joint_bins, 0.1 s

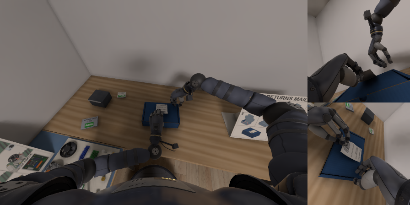R joints 66 44 -79 94 80 -62 -19, 529 -160 117, -9 -19 -98, 41 89 -21, 14, tips 15 32 125, 21 61 125, 4 62 125, -12 61 122, -28 64 109. L joints 17 15 -78 97 -84 -71 106, 462 -51 126, 89 -19 -42, -44 -6 -90, 0, tips 16 -38 123, 21 -49 125, 5 -51 124, -12 -47 122, -28 -49 109. Torso joints 760. Base. Head -1 52. Camera 125 -1 664, 61 -1 -79, -1 -100 0

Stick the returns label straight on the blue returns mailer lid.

128 128 128 128 128 128 128 39 128 128 128 128 128 128 128 128 128 128 128 128 128 128 128 126 128 129 131 135 130 123 0 128 128 128 128 128 128 128 128 128 128 128 128 128 128 128 128 128 128 128 128 128
